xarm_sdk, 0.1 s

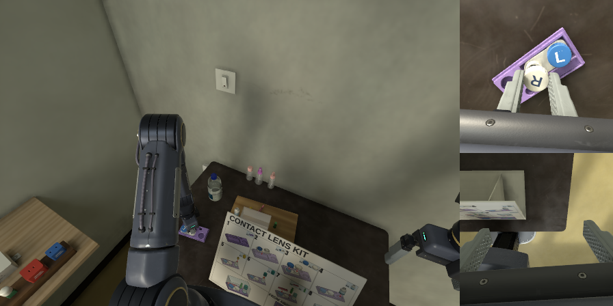R 337 -277 1120, 0 0 -100, 0 -100 0, 110. L 356 351 761, 0 0 -100, 59 81 0, 29. Base. Camera 48 34 1589, 66 29 -69, 40 -91 0
right.set_servo_cartesian([337.4, -276.9, 1120.5, 179.9, 0.1, 0.0])
right.set_gripper_position(850)
left.set_servo_cartesian([356.5, 350.8, 761.4, -179.9, 0.2, 143.9])
left.set_gripper_position(221)
base.move(0.0, 0.0, 0.0)

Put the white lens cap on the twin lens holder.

right.set_servo_cartesian([337.4, -276.7, 1120.6, 180.0, 0.1, 0.0])
left.set_servo_cartesian([356.3, 350.5, 757.9, -179.9, 0.1, 142.9])
left.set_gripper_position(145)
base.move(0.1, -0.1, 0.0)
